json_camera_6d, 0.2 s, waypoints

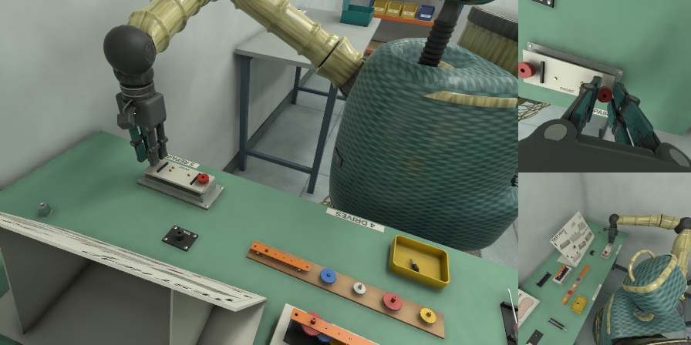R -250 -47 697, -6 76 65, -92 -30 27, 22. Camera 1329, 6 -76 -64
{"arm": {"position": [-0.250, -0.047, 0.697], "rotation": [-0.398, 0.575, -0.715, -0.916, -0.299, 0.269], "gripper": 0.022}}

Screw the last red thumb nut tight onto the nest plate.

{"arm": {"position": [-0.249, -0.045, 0.697], "rotation": [-0.397, 0.574, -0.716, -0.916, -0.297, 0.270], "gripper": 0.000}}
